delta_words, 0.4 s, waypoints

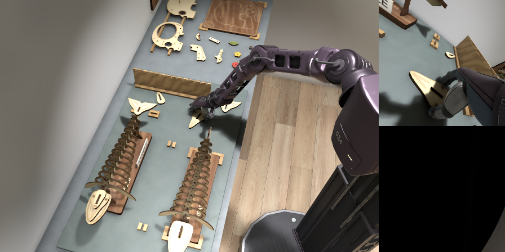R 48 1262 964, 0 100 0, -82 0 57, 53, tips 12 7 105, 20 71 105, 5 73 105, -8 33 51, -17 33 46. Base. Camera 1289, 0 81 58, 100 0 0

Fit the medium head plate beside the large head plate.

R up 16 tipaway 0 close 15t501519498i499487499m500492499r499500498l500501497 B500500500
